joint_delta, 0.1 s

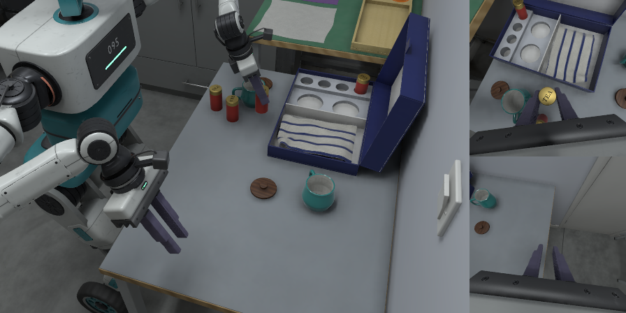R joints 79 79 -59 122 -97 90 41, 451 -360 219, 42 1 -91, 0 -100 -1, 26. L joints 111 51 -115 124 -106 80 103, 452 250 112, 33 17 -93, 47 -88 0, 39. Torso joints 314. Base. Camera 717 -773 945, -23 65 -72, 95 32 -1

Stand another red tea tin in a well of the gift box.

R499501499501499498500500 L510532487418514472388461 T501 B500500500
